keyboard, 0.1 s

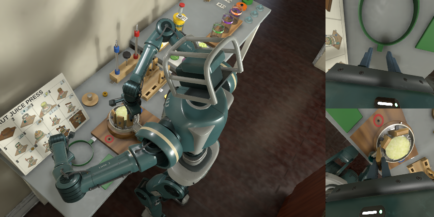R -24 1191 764, 0 100 1, -51 -1 86, 11. L -318 1346 581, -1 100 1, 80 1 -60, 39. Base. Camera 1395, 9 82 56, 99 -11 0

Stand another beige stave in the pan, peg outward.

R> a2 f2 w2 x4
